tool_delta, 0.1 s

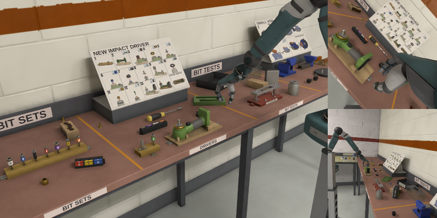R 258 546 1339, 0 100 0, -72 0 70, 32, tips 15 23 124, 21 70 125, 4 70 125. Base. Camera 690, -2 40 92, 100 4 0

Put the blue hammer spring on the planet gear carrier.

R474514502500500506501t500500500i500500500m500500500 B500500500
